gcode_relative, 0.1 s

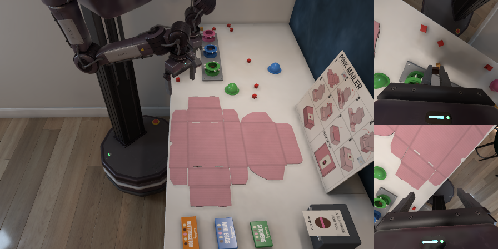R 376 2 984, 0 0 -100, 0 -100 0, 110. L 187 257 875, 0 -1 -100, -94 34 0, 17. Base. Camera 981 -566 1698, -47 46 -75, 71 71 -1

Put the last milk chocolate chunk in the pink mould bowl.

T1 G91 G1 X-0.4 Y0.3 Z0.1
T2 G91 G1 X-9.0 Y18.9 Z5.8 A-0.1 B0.0 C8.8 S15.4
